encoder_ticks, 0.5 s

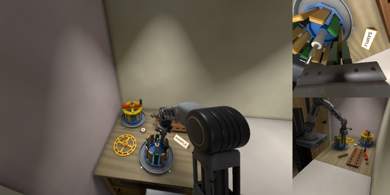R joints -16 22 112 0 46 136, 460 118 171, 0 0 -100, 87 -50 0, 8. Torso joints 545. Base. Camera 27 177 769, 80 10 -59, 12 -99 0
1862,2294,3327,2048,2568,3600,8,545,0,0,2048

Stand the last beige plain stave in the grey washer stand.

1863,2304,3322,2051,2569,3599,0,545,0,0,2048
